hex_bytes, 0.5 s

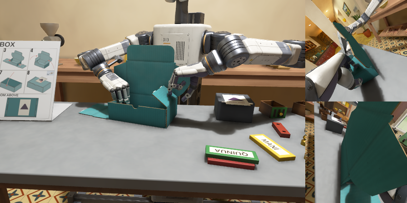R -100 258 755, 26 97 0, 67 -18 -72, 0, tips 8 40 123, 17 48 125, 6 45 63, -10 43 56, -22 42 50. L 88 194 677, -29 95 11, 89 31 -34, 21, tips 15 -22 124, 15 -73 126, 7 -44 74, -10 -40 66, -21 -39 60. Base. Camera 287, 0 31 95, 100 -1 0

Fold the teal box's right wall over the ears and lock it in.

800800800800800800FF38008008008008008008008008008008008008008008007FA8218847C38097F1C518008008007F981C7F6800800800800800800800800800800800800
